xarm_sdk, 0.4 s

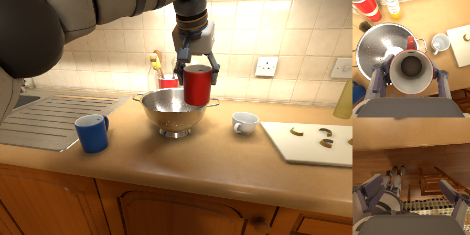R 309 -285 252, 0 0 -100, -7 -100 0, 120. L 575 44 212, 50 -9 -86, -18 -98 0, 76. Camera 97 17 326, 88 16 -45, 18 -98 0
right.set_servo_cartesian([308.6, -284.8, 252.2, -179.8, 0.0, -3.9])
right.set_gripper_position(850)
left.set_servo_cartesian([574.8, 43.6, 212.5, 179.7, -30.3, -10.2])
left.set_gripper_position(538)

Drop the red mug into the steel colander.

right.set_servo_cartesian([308.5, -285.0, 252.1, -179.8, 0.0, -3.9])
left.set_servo_cartesian([636.8, 120.1, 193.2, 180.3, -34.7, -10.1])
left.set_gripper_position(469)
